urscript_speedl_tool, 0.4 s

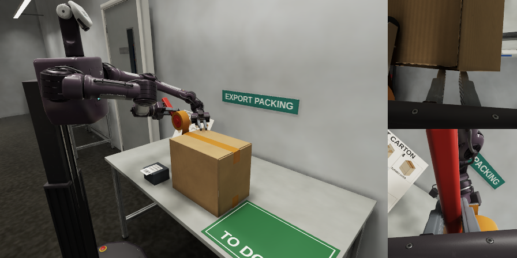R -132 327 1322, 86 18 48, 44 -74 -50, 22. L 42 412 1246, 15 40 -90, 99 -1 16, 20. Base. Camera 725, -1 32 95, 100 3 0

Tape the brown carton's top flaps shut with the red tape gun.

speedl(in_tool([-0.004, 0.080, 0.001, 0.10, 0.00, 0.36]), a=5) # right
rq_move(255) # right
speedl(in_tool([0.000, 0.000, 0.001, 0.00, 0.00, 0.00]), a=5) # left
rq_move(209) # left
set_base([0.000, 0.000, 0.000])
